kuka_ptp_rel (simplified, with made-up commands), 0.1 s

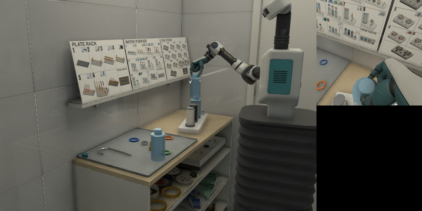R joints 41 61 82 77 -87 15, 509 -510 372, 6 45 -89, 99 -13 0, 22, tips 14 21 124, 15 70 125, 6 45 62, -10 43 56, -22 42 51. Torso joints 425. Base. Camera 15 1504 654, 34 -91 -24, -94 -35 0

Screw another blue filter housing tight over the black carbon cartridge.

PTP_REL {A1 3.83, A2 -2.22, A3 -4.97, A4 -0.78, A5 -3.28, A6 -5.57}
GRIP(6.7)
